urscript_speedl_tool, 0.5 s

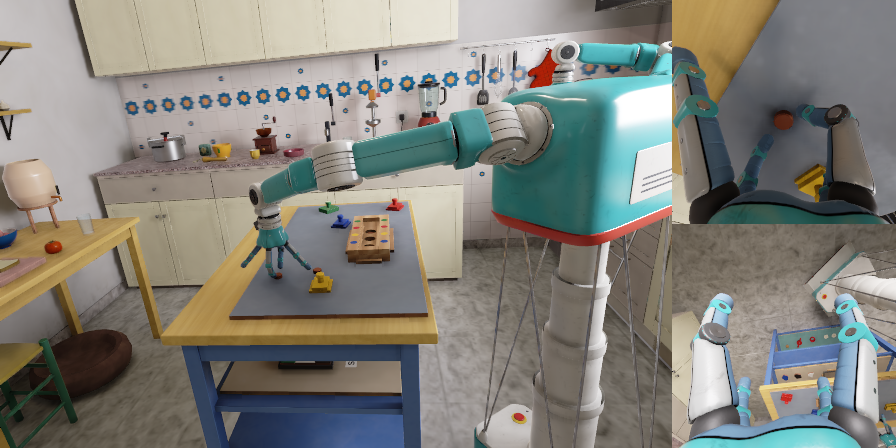R 724 207 1406, 0 100 0, -87 0 -49, 126, tips 0 -73 123, 72 0 123, 0 72 123, -72 0 123. L -205 481 1022, 0 100 0, 19 1 98, 40, tips 0 27 123, 96 0 109, 0 -26 123, -91 0 113. Base. Camera 518, -3 34 94, 100 9 0

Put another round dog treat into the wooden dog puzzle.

speedl(in_tool([0.000, 0.000, 0.000, 0.00, 0.00, 0.00]), a=5) # right
rq_move(0) # right
set_thumb([0.000, 0.000, 0.000]) # right
set_index([0.000, 0.000, 0.000]) # right
set_middle([0.000, 0.000, 0.000]) # right
set_ring([0.000, 0.000, 0.000]) # right
speedl(in_tool([0.001, 0.000, 0.023, 0.00, 0.00, 0.00]), a=5) # left
rq_move(195) # left
set_thumb([0.000, -0.007, -0.003]) # left
set_index([-0.005, 0.000, 0.004]) # left
set_middle([0.000, 0.010, -0.003]) # left
set_ring([0.004, 0.000, 0.002]) # left
set_base([0.000, 0.000, 0.000])
